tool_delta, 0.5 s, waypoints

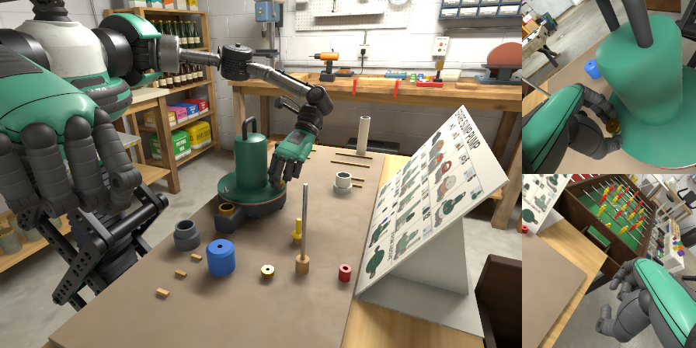R -147 130 203, 0 100 1, 94 0 -34, 14, tips 18 26 107, 17 68 108, 7 43 74, -10 41 66, -22 39 60. L 40 343 665, -17 99 2, 56 7 83, 25, tips 15 -23 125, 24 -63 126, 6 -63 126, -10 -40 66, -22 -39 59. Base. Camera 1254, -1 43 90, 100 3 0

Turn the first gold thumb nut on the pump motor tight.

R499500500500500500501t500500500i500500500m500500499r500500500l500500500 L501499499508496447477t502478495i498513497m500512496r500500498l501500498 B500500500
